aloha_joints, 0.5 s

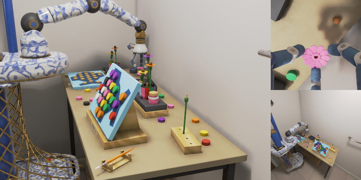R joints -10 69 -1 52 1 59 5, 674 101 72, 0 1 -100, 100 7 0, 42, tips 0 -29 146, 26 15 146, -25 14 146. Torso joints 570. Base. Camera 99 -1751 535, 27 92 -30, 96 -28 -1
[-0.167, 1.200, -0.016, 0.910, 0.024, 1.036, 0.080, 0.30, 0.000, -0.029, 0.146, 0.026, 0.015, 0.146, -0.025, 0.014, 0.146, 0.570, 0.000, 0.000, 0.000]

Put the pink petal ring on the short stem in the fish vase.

[-0.195, 0.993, -0.002, 0.945, 0.009, 1.218, 0.051, 0.20, 0.000, -0.026, 0.145, 0.021, 0.013, 0.145, -0.021, 0.013, 0.145, 0.570, 0.000, 0.000, 0.000]
